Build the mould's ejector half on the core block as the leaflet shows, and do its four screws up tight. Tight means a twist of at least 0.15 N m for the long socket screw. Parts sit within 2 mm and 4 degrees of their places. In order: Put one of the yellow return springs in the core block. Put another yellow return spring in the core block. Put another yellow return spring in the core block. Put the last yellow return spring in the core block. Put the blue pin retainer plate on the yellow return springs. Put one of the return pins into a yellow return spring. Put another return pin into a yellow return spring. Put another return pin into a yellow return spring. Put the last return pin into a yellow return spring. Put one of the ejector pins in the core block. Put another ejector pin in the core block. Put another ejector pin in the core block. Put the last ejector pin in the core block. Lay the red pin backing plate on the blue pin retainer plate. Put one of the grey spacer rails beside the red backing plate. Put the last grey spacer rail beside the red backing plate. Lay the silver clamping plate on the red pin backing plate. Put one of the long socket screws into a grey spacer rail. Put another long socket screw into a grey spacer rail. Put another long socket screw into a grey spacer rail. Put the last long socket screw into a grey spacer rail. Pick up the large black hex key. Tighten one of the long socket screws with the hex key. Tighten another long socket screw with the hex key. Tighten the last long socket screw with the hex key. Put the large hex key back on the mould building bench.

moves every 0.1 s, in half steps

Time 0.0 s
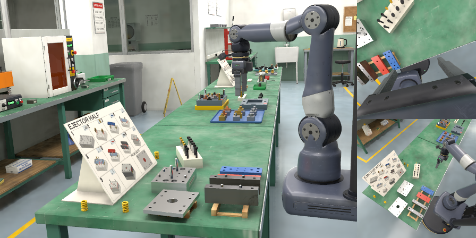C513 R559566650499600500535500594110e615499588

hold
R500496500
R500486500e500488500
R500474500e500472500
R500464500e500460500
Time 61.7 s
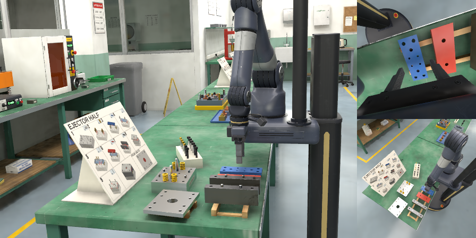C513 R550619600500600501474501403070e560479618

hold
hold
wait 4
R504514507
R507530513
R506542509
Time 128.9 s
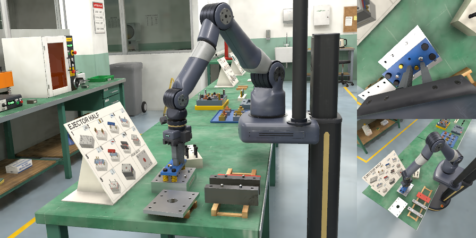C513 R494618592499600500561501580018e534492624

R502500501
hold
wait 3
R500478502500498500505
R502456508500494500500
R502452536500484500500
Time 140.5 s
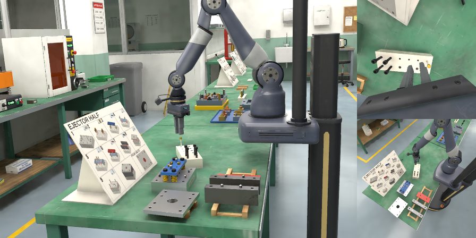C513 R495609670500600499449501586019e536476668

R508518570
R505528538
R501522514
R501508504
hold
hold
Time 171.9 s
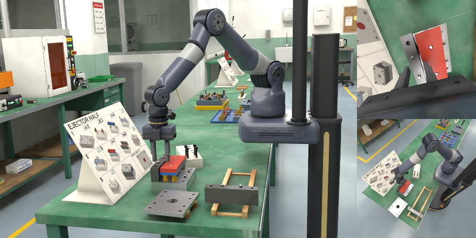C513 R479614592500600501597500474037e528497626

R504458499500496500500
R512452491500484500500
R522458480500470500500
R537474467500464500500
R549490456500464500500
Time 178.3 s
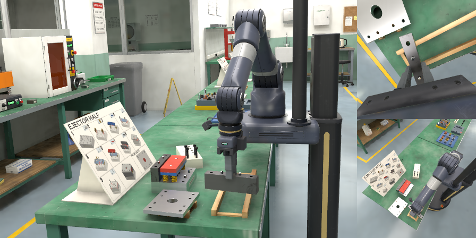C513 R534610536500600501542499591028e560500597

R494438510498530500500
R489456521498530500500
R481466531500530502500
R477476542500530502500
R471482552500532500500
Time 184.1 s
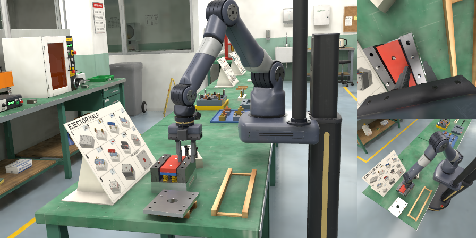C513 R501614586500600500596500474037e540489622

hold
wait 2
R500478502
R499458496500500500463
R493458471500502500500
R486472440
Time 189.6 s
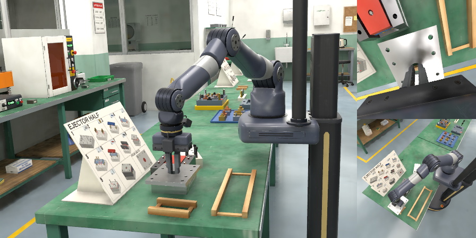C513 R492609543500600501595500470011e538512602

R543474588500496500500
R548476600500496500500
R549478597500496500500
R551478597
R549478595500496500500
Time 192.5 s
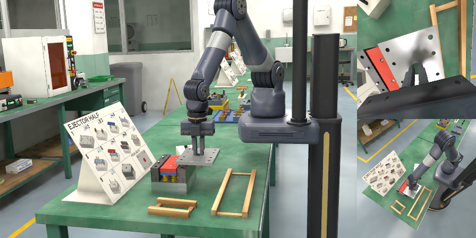C513 R512610584500600500597501476011e547484621

R489488505
R471490509
R450490514
R439488518
R433488520500500500500
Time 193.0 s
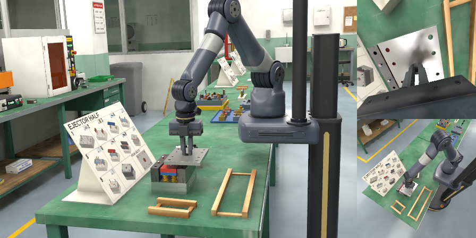C513 R500610587500600501597500476011e541486623

R436490517
R450490514
R467488510
R485486506
hold
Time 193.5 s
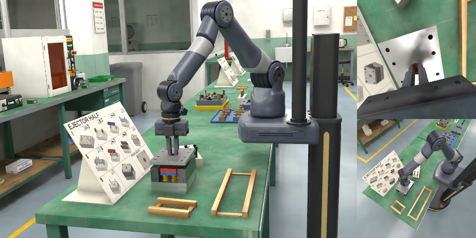C513 R490610590500600501597500476011e535490625

hold
hold
hold
hold
hold
hold
R502488501
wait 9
R502490501
R502494500
R502494500
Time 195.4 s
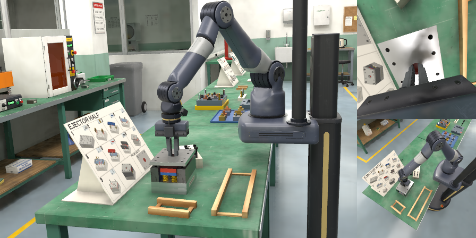C513 R490611589500600501597500476011e535490625

R502494501
R502492501
R502494501
hold
hold
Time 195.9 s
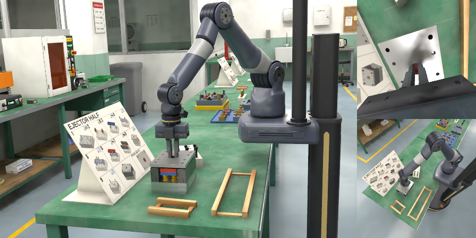C513 R490612589500600501597500476011e534491625

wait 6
R502492501
R502496501
R502498501
R502496501
hold
hold
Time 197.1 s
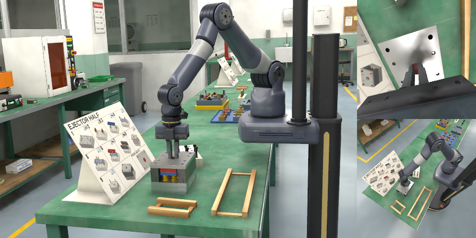C513 R490613589500600501597500476011e534492624

hold
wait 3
R502496501500498500494
hold
R502496501
R502498501500500500506
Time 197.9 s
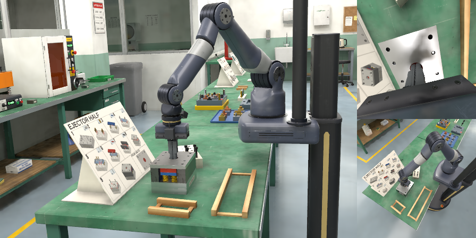C513 R490613589500600501597500476001e534492624

hold
hold
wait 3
R503476503500498500517
R505454511500494500500
R512456542500482500500
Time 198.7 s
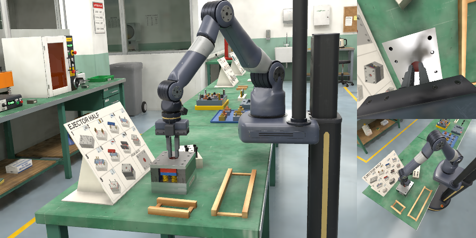C513 R490610590500600501597501477014e536489626

R522476575500470498500
R527492596500468498500
R530502602500468500500
R532508603500468500500
R533510605500468500500
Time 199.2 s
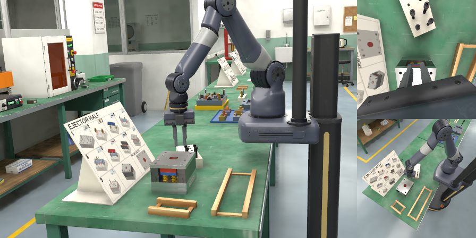C513 R497606615500600500600500508021e539479639

R530510604500468500500
R526514595500470500500
R519524565502476500500
R512530534502482500500
R505520513
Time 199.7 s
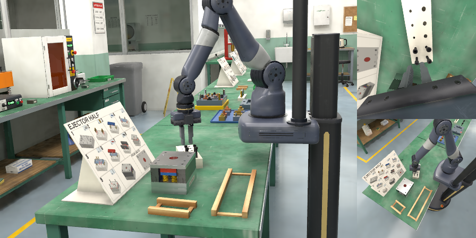C513 R503612635500600500595500532021e537478648

hold
R502498501500500500500
hold
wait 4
R500508500
R500516498
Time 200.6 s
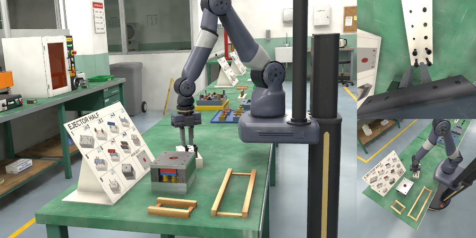C513 R503614635500600500594500533021e536479648

R500518500
R502516501
hold
hold
R500498502500500500479
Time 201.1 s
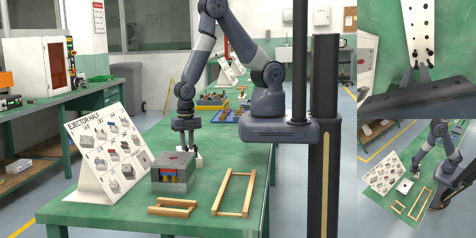C513 R503617635500600500594500533021e534481647

hold
hold
R502500501
hold
hold
R502476501
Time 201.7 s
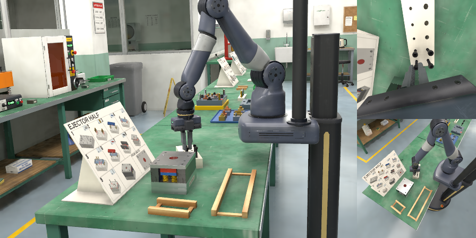C513 R503617635500600501595500533012e534481647

R502450501500498500500
R500422502500494500500
R498408499500486500500
R489410480500478500500
R479426456500472500500
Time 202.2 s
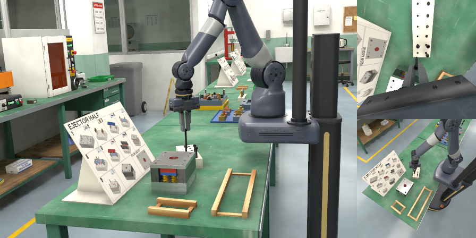C513 R501595632500600500589500545012e548471651

R465452430500470500500
R458478415500472500500
R454488408500472500500
R456488408498472500500
R456488408498474500500
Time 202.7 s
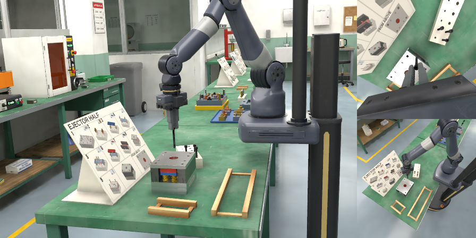C513 R489589608500600501574500567012e545475642

R454488408498474500500
R454488408498472500500
R456488408498472500500
R459492411500472500500
R460500419500474500500
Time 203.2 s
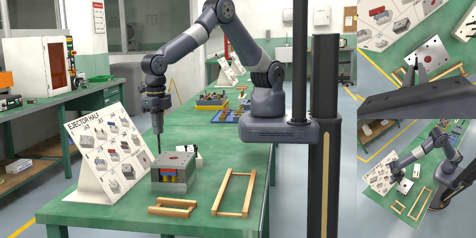C513 R478587585500600501556500583012e537486629

R475516446498478500500
R488528476498484500500
R499520496
hold
R502498501
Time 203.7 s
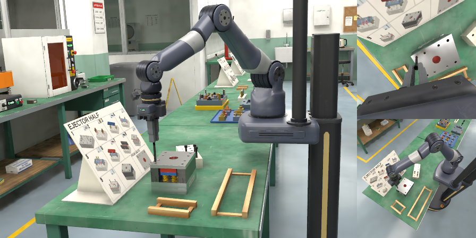C513 R475591577500600500546500589012e533493624

hold
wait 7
R502502501
R502506501
R502506501
R503504503
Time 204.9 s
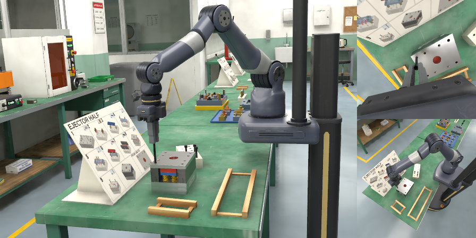C513 R475592577500600500546500589012e533494623

R503506503
R502508501
R502514501
R502522501
R500536502
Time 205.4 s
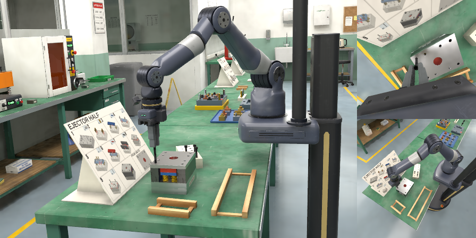C513 R475596577500600500546500589012e532495623

R500548502
R502554501
R502548501
R502532501
R502516501
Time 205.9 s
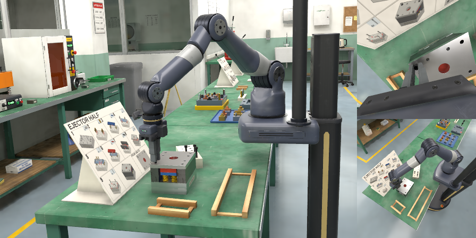C513 R475609577500600500546500589012e529501620

hold
R500504502
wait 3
R500502502500506500500
R500502502500538500500
R500502502500572502500
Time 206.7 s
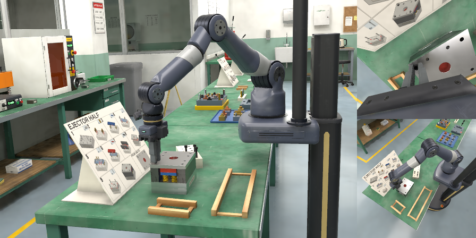C513 R475609577500600500551500586012e529501620

R500502502500588502500
R500502502500592502500
R500502502500594500500
R502502501498592500500
R502502501500594502500
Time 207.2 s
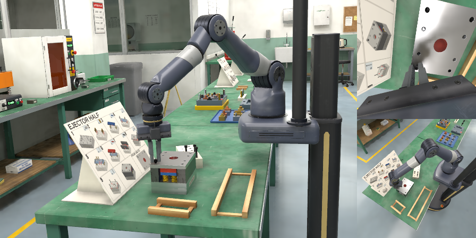C513 R475609577500600500599500512012e529501620

R502502501500594502500
R502502501500592500500
R502502501500586500500
R502502501500556500500
hold
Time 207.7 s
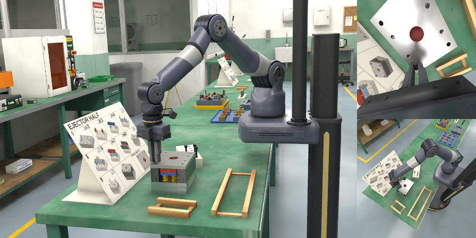C513 R475609577500600500581500441012e528502620

hold
hold
R502502501500500500514
R502502501500500500507
hold
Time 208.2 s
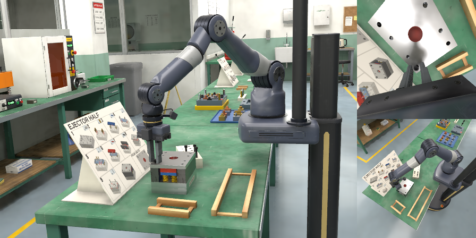C513 R475610577500600501580500440024e528502620

hold
hold
hold
R502476501
R504458507500494500500
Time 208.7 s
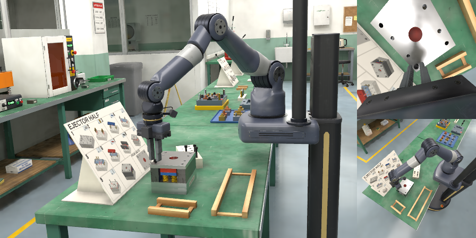C513 R475608577500600501580500440019e529501620

R516458525500482500505
R529472547500472500500
R542488566500466500500
R549502579500464500497
R552508582500466500500
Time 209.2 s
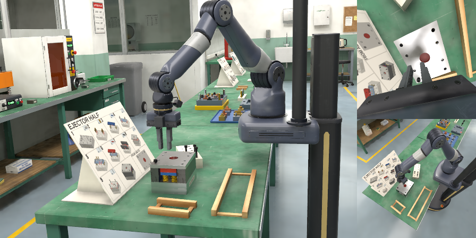C513 R484603593500600500594501466021e535489628

R555508584500466500500
R552508582500466498500
R552510582500464498500
R552510582502464500500
R555508584502466500500
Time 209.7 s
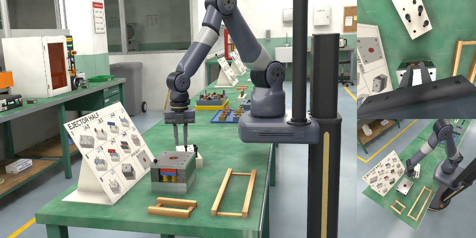C513 R498606615500600500600500499021e540479639

R554508582500466500500
R552510582500464500500
R546514575500466500500
R542520564500468498500
R528526543501476498500
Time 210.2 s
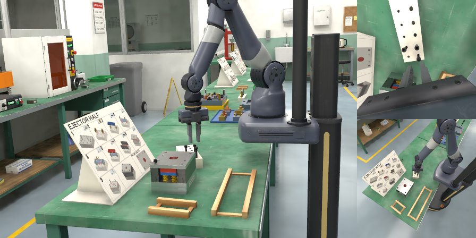C513 R511610635500600500595500530021e543474648

R513528522502484500500
R504518507500490500500
R502504501
hold
hold
hold
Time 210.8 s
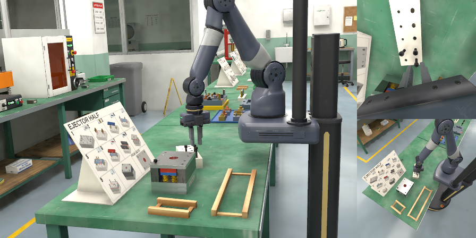C513 R511613636500600500593500536021e540476648

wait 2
R500508502
R500516502
R500516502
R502512501
R502508501
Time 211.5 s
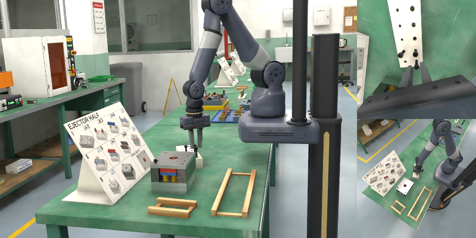C513 R511617636500600500593500536021e537479647

hold
hold
R500498502500500500479
hold
hold
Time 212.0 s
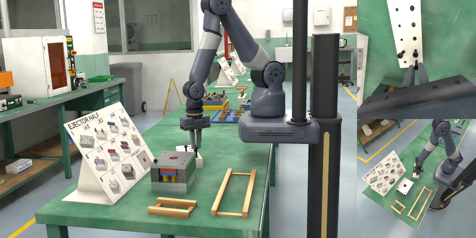C513 R511617637500600500593500536012e536479647

hold
hold
hold
R502474501
R502444501
R502416501500492500500
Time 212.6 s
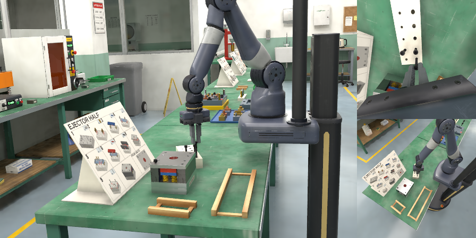C513 R511611636500600500593500536012e541475649

R499402496500482500500
R493412471500474500500
R488432441500466500500
R482458416500464500500
R477476401500466500500
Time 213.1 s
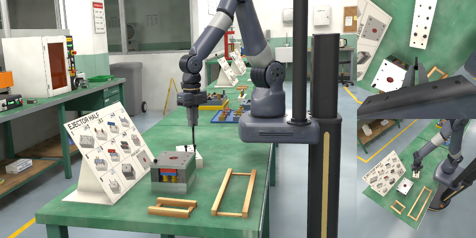C513 R509591625499600500581500558012e556467650

R475484395500468500500
R477484392500468500500
R477484392498468500500
R477484392498468499500
R477484394498466499500
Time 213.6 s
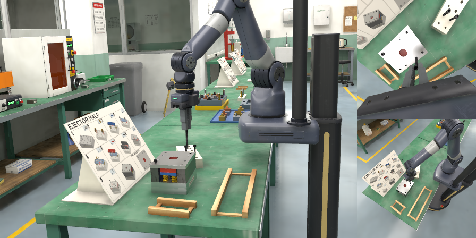C513 R503587595500600500560500580012e552473636

R478486396498466500500
R479496402498466500500
R482510416500468500500
R489528451500478500500
R496538482498490500500
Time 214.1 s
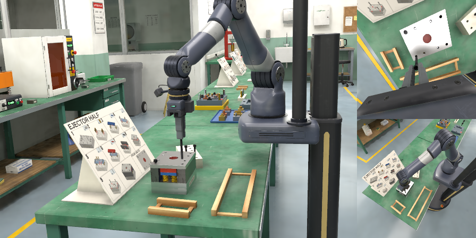C513 R498589571500600501534499594012e546483623

R500526500
hold
hold
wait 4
R503502503
R503504503
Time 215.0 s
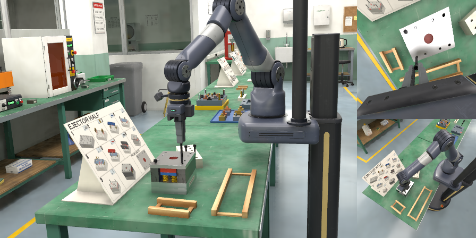C513 R498592571500600500533500594012e545485622

R502506501
R502508501
R500510502
R501516504
R500534502
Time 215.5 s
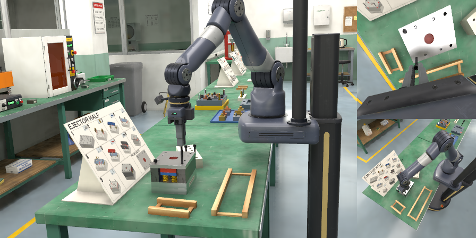C513 R498595572500600500533500594012e544486621

R502550501
R502556501
R503552503
R501538504
R500520502
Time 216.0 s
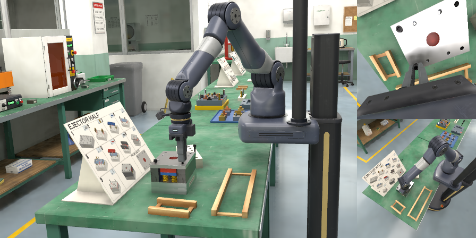C513 R498608572500600500533500594012e540492617

hold
R502502501
hold
hold
R502502501500538500500
R502502501500576500500
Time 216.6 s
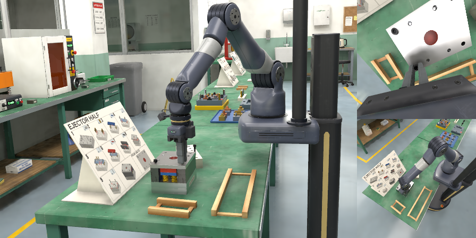C513 R498609571500600500543500590012e540493616

R502502501500592500500
R502502501500592500500
R503502503500592500500
R503502503500594502500
R503502503500594502500
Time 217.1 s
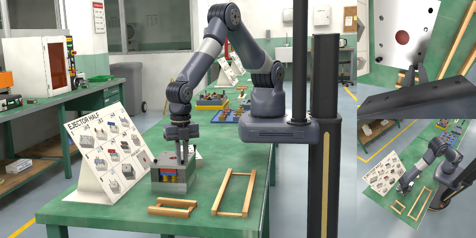C513 R498609571499600500597501526012e540493616

R503502503500594500500
R503502503500594500500
R503502503500586500500
R503502503500554500500
hold
